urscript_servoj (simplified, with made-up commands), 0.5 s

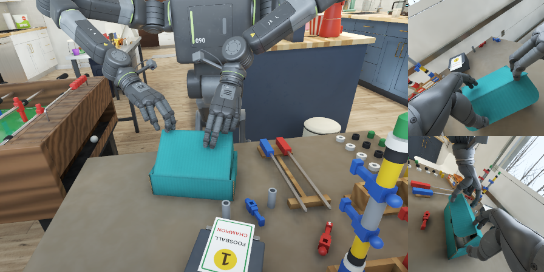R joints 117 48 -142 120 -2 -9 100, 435 -113 146, 13 26 -96, 60 74 29, 49, tips 14 15 124, 24 81 125, 6 78 125, -10 41 61, -22 40 55. L joints 111 25 -128 116 45 -49 117, 459 28 135, -3 -24 -97, -100 5 1, 81, tips 15 1 124, 24 -94 126, 6 -95 125, -10 -40 66, -22 -39 60. Torso joints 286. Base. Camera 1033 92 450, -87 -13 -48, -12 99 -5
right: servoj([2.0451, 0.8440, -2.4870, 2.0977, -0.0329, -0.1517, 1.7469])
right: rq_move(125)
right: set_thumb([0.014, 0.015, 0.124])
right: set_index([0.024, 0.081, 0.125])
right: set_middle([0.006, 0.078, 0.125])
right: set_ring([-0.010, 0.041, 0.061])
right: set_little([-0.022, 0.040, 0.055])
left: servoj([1.9345, 0.4329, -2.2259, 2.0264, 0.7856, -0.8484, 2.0477])
left: rq_move(41)
left: set_thumb([0.015, 0.001, 0.124])
left: set_index([0.024, -0.094, 0.126])
left: set_middle([0.006, -0.095, 0.125])
left: set_ring([-0.010, -0.040, 0.066])
left: set_little([-0.022, -0.039, 0.060])
set_torso([0.286])
set_base([0.000, 0.000, 0.0000])

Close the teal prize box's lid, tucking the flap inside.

right: servoj([2.0470, 0.8388, -2.4893, 2.0939, -0.0290, -0.1486, 1.7487])
right: rq_move(124)
right: set_thumb([0.014, 0.016, 0.124])
right: set_index([0.024, 0.082, 0.125])
right: set_little([-0.021, 0.040, 0.055])
left: servoj([1.8371, 0.4697, -2.1971, 2.0228, 0.6345, -0.8702, 2.0453])
left: rq_move(76)
left: set_thumb([0.015, -0.009, 0.125])
left: set_index([0.024, -0.090, 0.126])
left: set_middle([0.006, -0.089, 0.125])
left: set_ring([-0.010, -0.040, 0.065])
left: set_little([-0.021, -0.039, 0.058])
set_torso([0.288])
set_base([0.000, 0.000, 0.0001])
